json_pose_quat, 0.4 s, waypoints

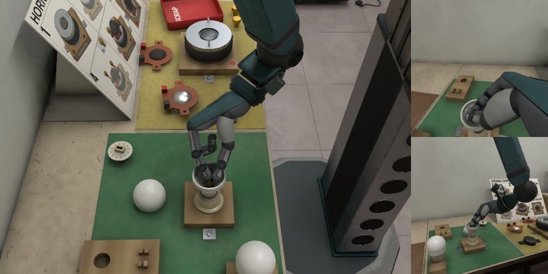R 338 282 111, 0 70 -71, 99 -10 -9, 0, tips 21 35 125, 18 49 124, 6 45 62. Camera 347 722 736, 0 -64 -77, -100 0 0
{"arm": {"position": [0.338, 0.282, 0.111], "rotation": [0.283, -0.696, -0.610, -0.251], "gripper": 0.000, "thumb": [0.021, 0.035, 0.125], "index": [0.018, 0.049, 0.124], "middle": [0.006, 0.045, 0.062]}}

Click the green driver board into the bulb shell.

{"arm": {"position": [0.340, 0.281, 0.131], "rotation": [0.281, -0.698, -0.611, -0.248], "thumb": [0.017, 0.048, 0.121], "index": [0.019, 0.042, 0.121]}}
